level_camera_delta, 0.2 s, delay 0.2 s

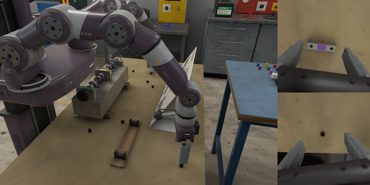R 147 547 566, -1 100 0, 3 0 100, 94. L 78 563 1405, -1 100 0, 20 0 98, 94. Base. Camera 627, 0 49 87, 100 0 0

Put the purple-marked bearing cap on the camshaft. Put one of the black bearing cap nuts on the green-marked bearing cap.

R497497502500500500500 L496499502500500500500 B508500500
